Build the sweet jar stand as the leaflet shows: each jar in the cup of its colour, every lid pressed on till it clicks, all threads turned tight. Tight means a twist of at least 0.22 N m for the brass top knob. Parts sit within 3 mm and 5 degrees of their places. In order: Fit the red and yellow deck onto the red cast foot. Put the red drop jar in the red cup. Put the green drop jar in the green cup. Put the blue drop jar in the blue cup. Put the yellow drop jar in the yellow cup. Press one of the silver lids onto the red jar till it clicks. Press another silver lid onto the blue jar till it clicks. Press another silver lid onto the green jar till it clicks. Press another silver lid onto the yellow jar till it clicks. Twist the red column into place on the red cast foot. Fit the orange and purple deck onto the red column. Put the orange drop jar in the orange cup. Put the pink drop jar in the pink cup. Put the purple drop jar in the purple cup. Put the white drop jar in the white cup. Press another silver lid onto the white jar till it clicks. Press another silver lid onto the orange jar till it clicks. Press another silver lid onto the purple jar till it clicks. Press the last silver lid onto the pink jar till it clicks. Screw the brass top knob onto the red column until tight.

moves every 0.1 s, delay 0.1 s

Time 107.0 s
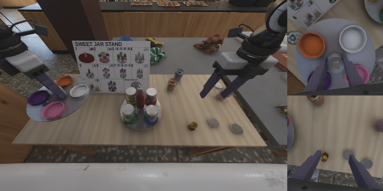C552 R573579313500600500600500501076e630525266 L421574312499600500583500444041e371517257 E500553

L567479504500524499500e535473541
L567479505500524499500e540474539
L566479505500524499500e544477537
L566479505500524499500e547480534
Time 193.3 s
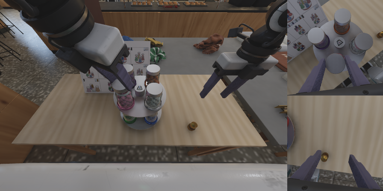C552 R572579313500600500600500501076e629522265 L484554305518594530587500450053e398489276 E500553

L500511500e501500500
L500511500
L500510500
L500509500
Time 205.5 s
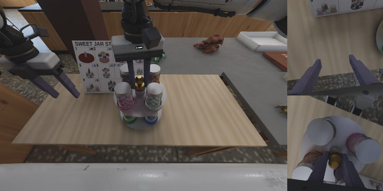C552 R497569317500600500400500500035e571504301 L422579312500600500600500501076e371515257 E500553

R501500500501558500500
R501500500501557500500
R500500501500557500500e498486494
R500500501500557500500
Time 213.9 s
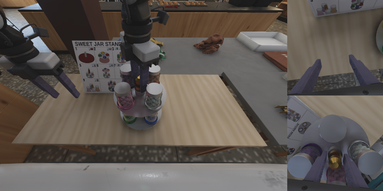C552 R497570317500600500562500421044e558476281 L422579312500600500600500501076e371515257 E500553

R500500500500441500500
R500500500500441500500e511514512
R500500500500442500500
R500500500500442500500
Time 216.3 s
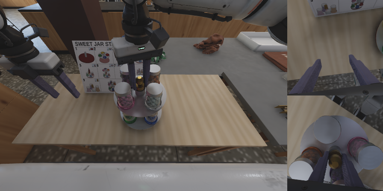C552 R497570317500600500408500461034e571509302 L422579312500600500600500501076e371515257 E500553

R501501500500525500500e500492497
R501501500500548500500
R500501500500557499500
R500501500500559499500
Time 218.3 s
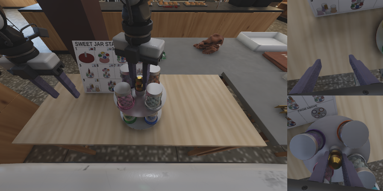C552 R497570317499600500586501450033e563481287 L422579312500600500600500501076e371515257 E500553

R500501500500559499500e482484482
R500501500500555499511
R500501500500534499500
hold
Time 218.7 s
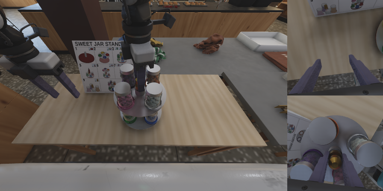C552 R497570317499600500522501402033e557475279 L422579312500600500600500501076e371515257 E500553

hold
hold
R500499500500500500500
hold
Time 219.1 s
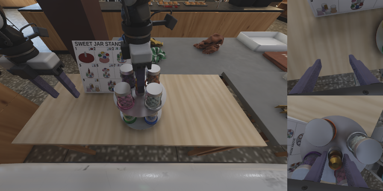C552 R497570317500600500518500402044e555474278 L422579312500600500600500501076e371515257 E500553

hold
hold
R500500500500475500500
R500500500500450500500
R500501501500442500500
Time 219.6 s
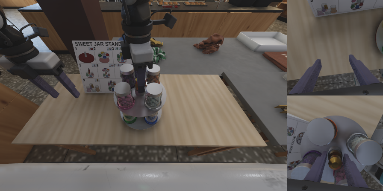C552 R498570317500600500533500406044e557475280 L422579312500600500600500501076e371515257 E500553

R500501501500442500500
R500500500500441500500
R500500500500441500500e510514512
R500500500500442500500
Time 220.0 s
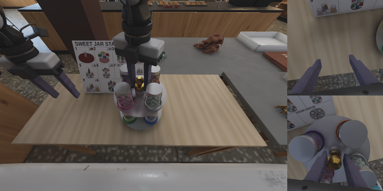C552 R497570317500600500594500466044e563482287 L422579312500600500600500501076e371515257 E500553

R500500500500442500500
R500500500500441500500
R500500500500441500500
R500500500500442500500e506513508
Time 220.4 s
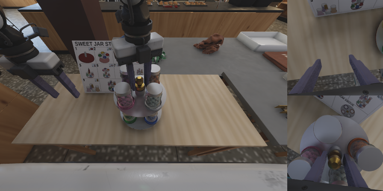C552 R497570317500600500585500552044e567489293 L422579312500600500600500501076e371515257 E500553

R500500500500442500500
R500500500500441500500
R500501500500441500500
R500501500500441500500e504512506
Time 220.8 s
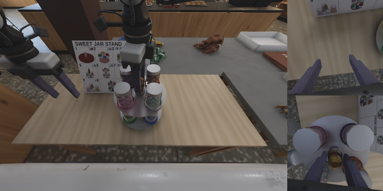C552 R497570317500600500513500599044e569496297 L422579312500600500600500501076e371515257 E500553

R500500500500441500500
R500500500500442500500
R500500500500442500500
R500500500500441500500e500511505
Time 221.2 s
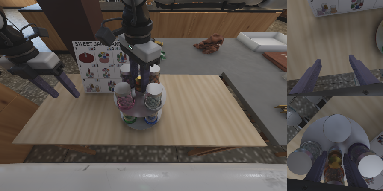C552 R497570317500600501423499564044e571504300 L422579312500600500600500501076e371515257 E500553

R500500500500441499500
R500500500500441499500
R500501499500445500460
R500500500500466500460
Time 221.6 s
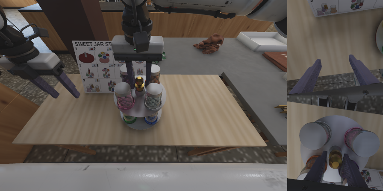C552 R498570317500600500400500491044e571507302 L422579312500600500600500501076e371515257 E500553

R500500500500489500460
hold
R500500500500500500500
R501500500500500500490
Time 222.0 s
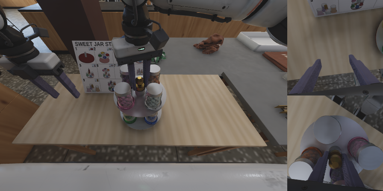C552 R497570317500600500408500462035e571509302 L422579312500600500600500501076e371515257 E500553

R501500500500504500490
R501500500500525500490e499492497
R500500500500547499500
R500500500500557499500
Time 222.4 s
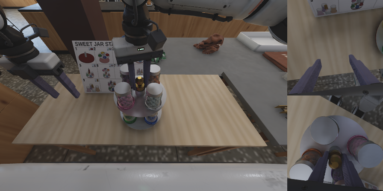C552 R497570317499600500403499477035e571508302 L422579312500600500600500501076e371515257 E500553

R501500500500559500500
R501500500500559500500e500487495
R500500500500559500500
R500500500500559500500
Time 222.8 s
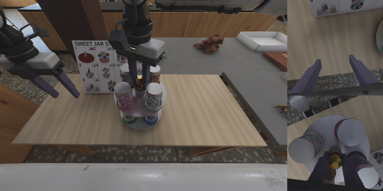C552 R497570317500600500420500560035e571503300 L422579312500600500600500501076e371515257 E500553

R500500500500559500500e497485493
R500500500500559500500
R500500501500558500500
R500500501500558500500e495485492
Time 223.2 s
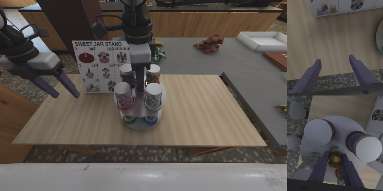C552 R497570317500600500508500600035e570496296 L422579312500600500600500501076e371515257 E500553

R500500500500559500500
R500501500500559500500
R500501500500559500500
R500501501500559500500e491483488
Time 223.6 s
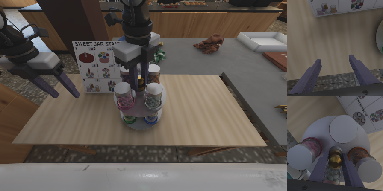C552 R497570317500600500576500565035e568491294 L422579312500600500600500501076e371515257 E500553

R500501501500559500500
R500501501500559500500
R501501501500558500500
R501501501500558500500e487483485
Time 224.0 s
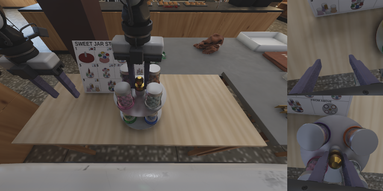C552 R497570317500600500598500481035e564483288 L422579312500600500600500501076e371515257 E500553

R500501500500559500500
R500501500500559499500
R501501501500555499510
R501500501500534499500
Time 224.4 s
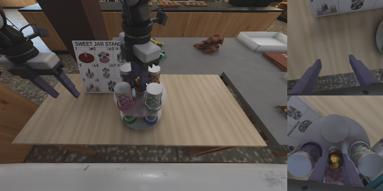C552 R497570317499600500547500412035e559477282 L422579312500600500600500501076e371515257 E500553

hold
R501500500500501500500
hold
hold
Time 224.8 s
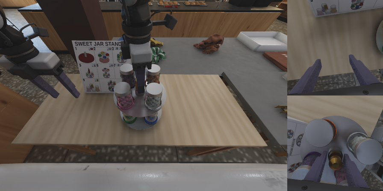C552 R498570317500600500518500402045e556475279 L422579312500600500600500501076e371515257 E500553

R499500500
hold
hold
R500500500500476500500
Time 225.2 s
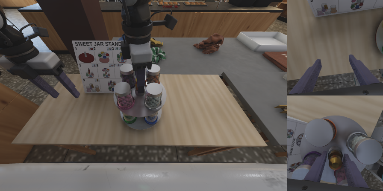C552 R497570317500600500518500402045e556475279 L422579312500600500600500501076e371515257 E500553

R500500500500452500500
R501500500500444500500
R500500500500443500500
R500500500500443500500
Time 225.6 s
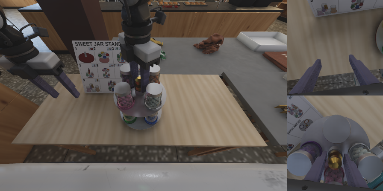C552 R498570317500600500569500427045e561479284 L422579312500600500600500501076e371515257 E500553

R500501500500443500500e510513512
R500501500500443500500
R500500500500443500500
R500500500500444500500
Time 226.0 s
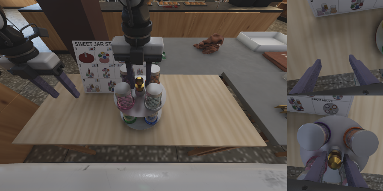C552 R497571317500600500599500517045e566488291 L422579312500600500600500501076e371515257 E500553

R500500500500444500500
R500500500500443500500e506514508
R500500500500443500500
R500500500500443500500
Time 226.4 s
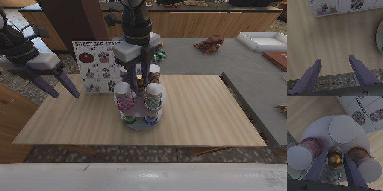C552 R498570317500600500560500580045e568493295 L422579312500600500600500501076e371515257 E500553

R500501500500443500500
R500501500500443500500e503512506
R500500500500443500500
R500500500500443500500
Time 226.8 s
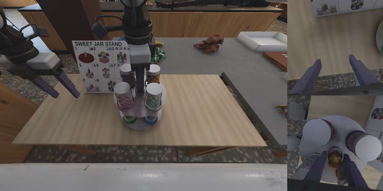C552 R497570317500600501478499598045e570499298 L422579312500600500600500501076e371515257 E500553

R500500500500444500500
R500500500500444500500e500509504
R500500500500443499500
R500500500500443499500
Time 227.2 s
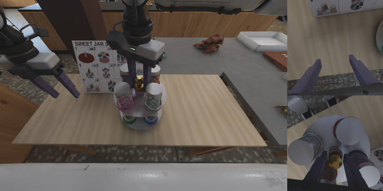C552 R498570317499600500407499537045e571505301 L422579312500600500600500501076e371515257 E500553

R500500500500443500500
R500500500500443500500
R500501500500443500500e499508503
R500501500500443500500
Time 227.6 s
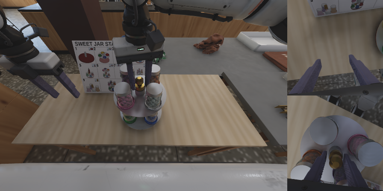C552 R498570317500600500407500463045e571510302 L422579312500600500600500501076e371515257 E500553

R500500500500447500460
R500500500501467500460
R499500500501489500460
R500500500500498500460
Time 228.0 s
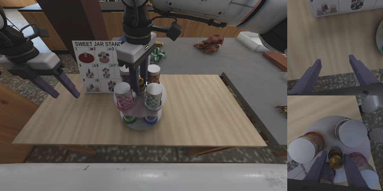C552 R498570317500600500455500411043e571513303 L422579312500600500600500501076e371515257 E500553

R500500501500500500490
R500500501500501500490
R500500500500505499490
R500500500500525500500
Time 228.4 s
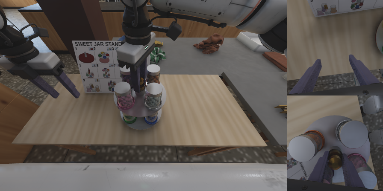C552 R497570317500600500456500410035e571513303 L422579312500600500600500501076e371515257 E500553

R501500500500547500500
R500500501500556500500e500488496
R500500501500558500500
R500500501500559500500
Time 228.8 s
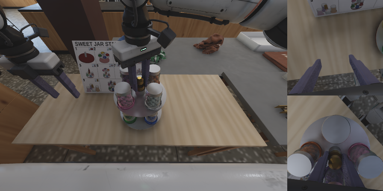C552 R497570317500600500414500450035e571510302 L422579312500600500600500501076e371515257 E500553

R501500500500559500500
R501500501500558500500e500487495
R500500501500558500500
R500500500500559500500
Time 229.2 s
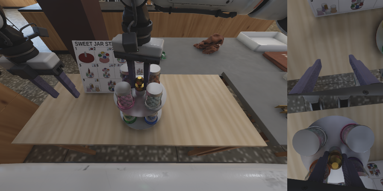C552 R497570317500600500406500535035e571505301 L422579312500600500600500501076e371515257 E500553

R500500500500559500500
R501500501500558500500e498485494
R501500501500558500500
R501500500500559500500
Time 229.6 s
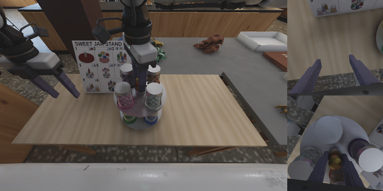C552 R497571317500600500469500595035e570500298 L422579312500600500600500501076e371515257 E500553

R501500500500559499500
R500500500500558499500e494484491
R500500500500558499500
R501500500500559500500
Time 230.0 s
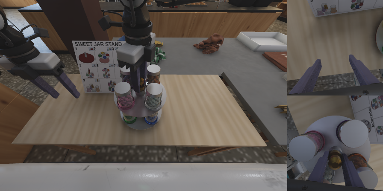C552 R497571317500600500554500584035e569494295 L422579312500600500600500501076e371515257 E500553

R501500500500559500500
R500500500500558500500e491482488
R500500500500554499500
R500500500500534499500
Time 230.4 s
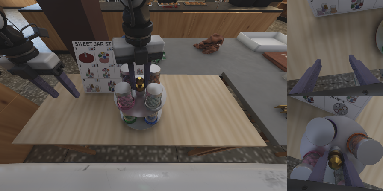C552 R497571317499600500600501501035e565485290 L422579312500600500600500501076e371515257 E500553

R501500500500512500500
hold
hold
R500500500500504499500
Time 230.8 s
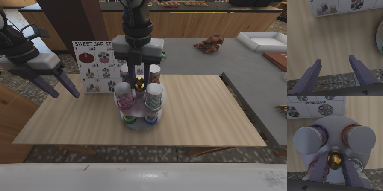C552 R497571317499600500598501480035e565484289 L422579312500600500600500501076e371515257 E500553

R500500500500509500500
R501500500500512500500
R500500500500512500500
R500500500500512500500
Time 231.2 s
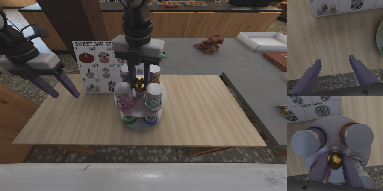C552 R497571317499600500595501469035e564483288 L422579312500600500600500501076e371515257 E500553

R500500500500512500500
R501500500500511500500
R500500500500511500500
R500500500500511500500
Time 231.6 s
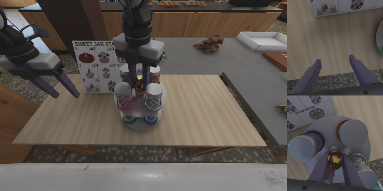C552 R497571317500600500588500453035e563482287 L422579312500600500600500501076e371515257 E500553

R500500500500511500500
R501500500500509500500
R500500500500506500500
R500500500500505500500
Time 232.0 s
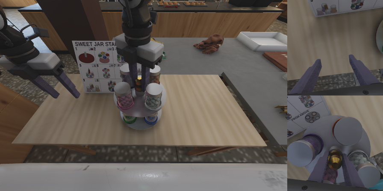C552 R497571317500600500580500440035e562481286 L422579312500600500600500501076e371515257 E500553

R500500500500505500500
R500500500500505500500
R500500500500500500500
hold
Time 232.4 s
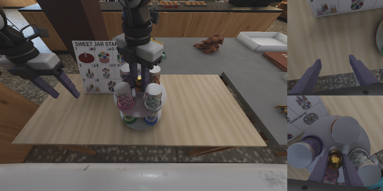C552 R497571317500600500576500436035e562481286 L422579312500600500600500501076e371515257 E500553

hold
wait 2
R500500500500504500500
R500500500500508500500
R500499500500511500500
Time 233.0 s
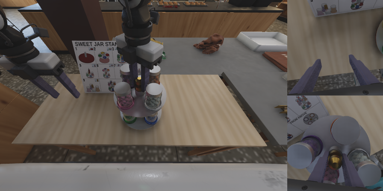C552 R497571317500600500576500435035e562481286 L422579312500600500600500501076e371515257 E500553

R500499500500512500500
R500500500500509500500
R500500500500505500500
R500500501500504500500
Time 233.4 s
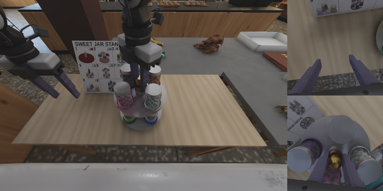C552 R498571317500600500566500425035e561479285 L422579312500600500600500501076e371515257 E500553

R500500501500504500500
R500500500500504500500
R499500500500505500500
R499500500500507500500
